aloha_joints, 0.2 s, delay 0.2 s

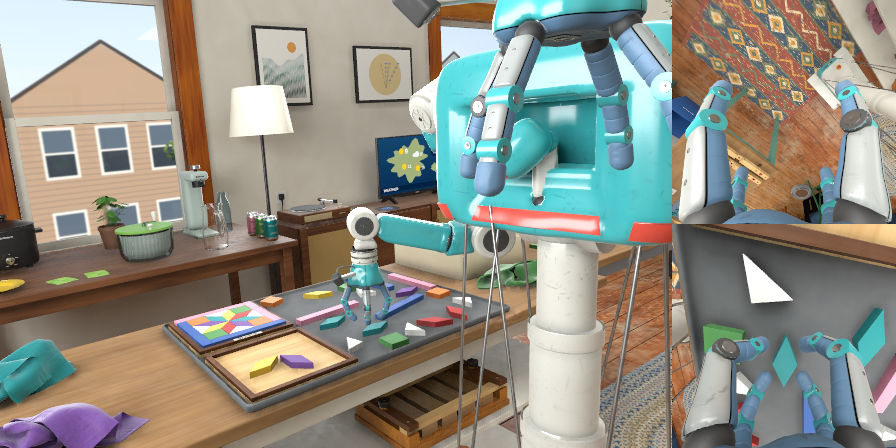R joints -31 -7 27 132 9 -104 95, 94 -409 55, 1 0 -100, -61 -79 -1, 45, tips 0 -29 123, 29 0 123, 0 29 123, -29 0 123. L joints 86 55 -62 75 -85 105 -52, 497 292 448, 0 1 -100, -1 -100 -1, 126, tips 0 73 123, 73 0 123, 0 -73 123, -73 0 123. Torso joints 588. Base. Camera 804 466 479, -58 -79 -18, -80 60 -7
[1.510, 0.961, -1.081, 1.301, -1.487, 1.837, -0.907, 1.00, 0.000, 0.073, 0.123, 0.073, 0.000, 0.123, 0.000, -0.073, 0.123, -0.073, 0.000, 0.123, -0.533, -0.124, 0.463, 2.299, 0.153, -1.817, 1.651, 0.36, 0.000, -0.029, 0.123, 0.029, 0.000, 0.123, 0.000, 0.029, 0.123, -0.029, 0.000, 0.123, 0.588, 0.000, 0.000, 0.000]

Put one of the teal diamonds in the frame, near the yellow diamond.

[1.509, 0.960, -1.081, 1.302, -1.488, 1.835, -0.905, 1.00, 0.000, 0.073, 0.123, 0.073, 0.000, 0.123, 0.000, -0.073, 0.123, -0.073, 0.000, 0.123, -0.617, -0.148, 0.470, 2.299, 0.183, -1.749, 1.632, 0.36, 0.000, -0.030, 0.123, 0.029, 0.000, 0.123, 0.000, 0.029, 0.123, -0.029, 0.000, 0.123, 0.589, 0.000, 0.000, 0.000]
